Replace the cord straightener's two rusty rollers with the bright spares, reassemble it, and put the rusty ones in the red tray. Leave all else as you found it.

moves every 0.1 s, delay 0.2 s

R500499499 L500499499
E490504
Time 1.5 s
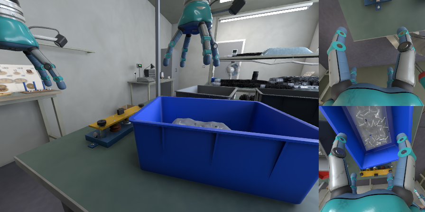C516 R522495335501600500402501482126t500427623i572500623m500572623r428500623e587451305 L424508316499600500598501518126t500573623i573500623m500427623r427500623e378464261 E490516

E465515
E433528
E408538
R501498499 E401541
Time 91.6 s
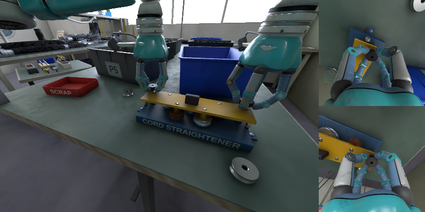C532 R549534306500600500571500430021t500482622i517500622m500517622r483500622e606472262 L495533327501600499427501569021t500517622i517500622m500483622r483500622e423487323 E522532

R499498500500514500500t500497500i503500500m500503500r498500500 L500498499500514500500t500503500i502500500m500497500r497500500
R499498500500529500500t500496500i504500500m500503500r497500500 L500498499501529500500t500503500i503500500m500497500r497500500
R500499499500544500500t500496500i505500500m500505499r495500499 L499499499501544500500
R500499499500552500500m500505499e500500500 L499499500500552500500m500498500
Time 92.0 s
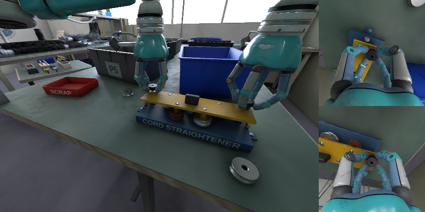C532 R549534306500600500562500422027t500480623i520500623m500520623r480500623e605472262 L495533327501600499435501576027t500521622i520500623m500480623r480500623e423486323 E522532

R500499499500553500500t500498500m500504500r497500500 L500498500500553500500i502500500m500497500r498500500
R499498499500553500500 L500498499500553500500t500501500i502500500m500497500r497500500
R499499499500553501500m500500501e499500501 L499499498500553500500t500502501i502500500
R499499499500552501500i501500500 L500499499500552499500i502500500m500498500
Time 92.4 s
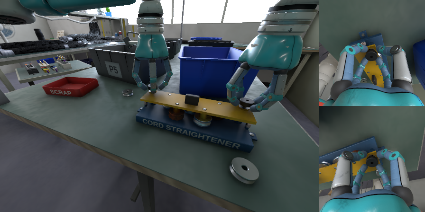C532 R549534306500600500506500400035t500476623i524500623m500524622r476500622e605472262 L495533328500600499490501600031t500523622i522500623m500478623r478500623e423484323 E522532

R500498499500552500500 L500498499501553499500
R500498499499553500500 L499498499501553500500t500501500
R500499499499554500500 L499499499500553500500
R500499499500553500500 L500499500500552500500
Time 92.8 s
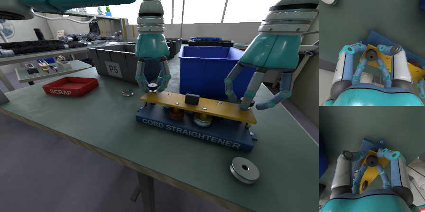C532 R549533306500600500428500431037t500475623i525500623m500525623r475500623e606473262 L495533327500600499570501571036t500524623i525500623m500475623r475500623e423482324 E522532

R500498499500552500500e500499500 L500498500500553500500
R500498499500553500500 L500498499501553499500
R500499500500553500500 L499498499500553499500
R499499500500553500500 L499499499500553500500
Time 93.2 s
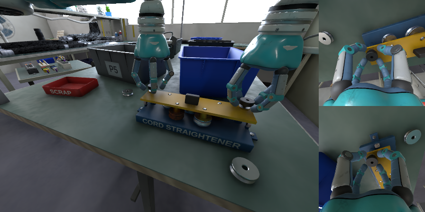C532 R549534306500600500400500502036t500475623i525500623m500525623r475500623e606474262 L495533327499600500600501501037t500525623i525500623m500475623r475500623e423480324 E522532

R499498499500553501500e499500501 L500499499501553500500
R500498499500553501500 L500499499501553500500
R500498499500553500500 L500498499500553500500
R500499499499553500500 L500498499500552500500
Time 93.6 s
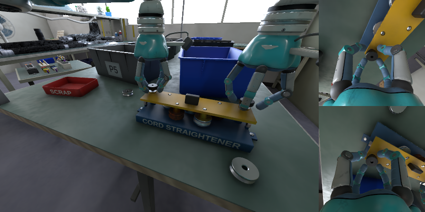C532 R549533306500600500430500571036t500475623i525500623m500525623r475500623e605474262 L495533327499600501572501431037t500525623i525500623m500475623r475500623e423479324 E522532

R500499499499553500500 L500498500500553500500
R500499499500553500500e500501500 L499499499500553500500
R499499499500549500500 L499499499500550499500
R499498499500531500500 L500498499500532499500
